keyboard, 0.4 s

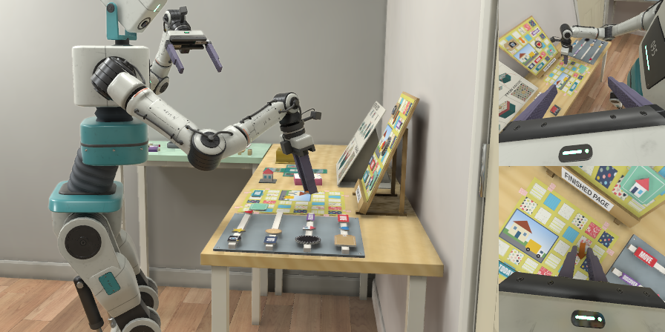R 177 375 1705, 29 95 9, 32 0 -95, 25. L -162 37 2009, 39 66 -65, -87 3 -50, 128. Base. Camera 1236, 0 18 98, 100 0 0

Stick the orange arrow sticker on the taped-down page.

R> d27 f11 w58 e16 x15
